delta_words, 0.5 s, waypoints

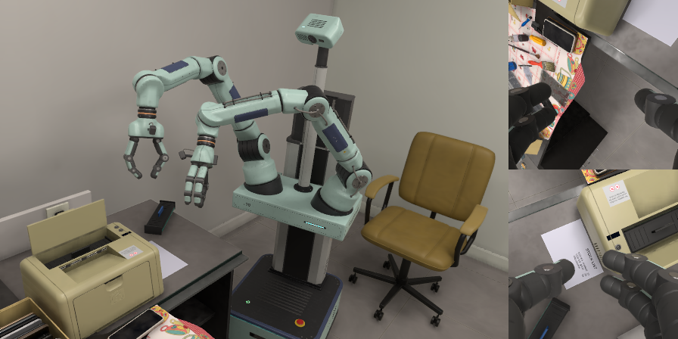R -312 598 1258, 1 95 -32, -91 -12 -39, 29, tips 0 -32 177, 15 19 178, -15 19 178. L -131 655 1200, -7 84 -54, 12 54 83, 90, tips 0 57 177, 15 -55 178, -15 -55 178. Camera 947, 3 41 91, 100 -8 0

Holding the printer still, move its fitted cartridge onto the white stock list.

R left 64 down 34 near 105 tipnear 5 cw 36 tipleft 2 close 16t500510500i500497500m500497500 L left 35 down 55 near 22 tipnear 8 cw 20 tipleft 3 open 1t500500500i500500500m500500500
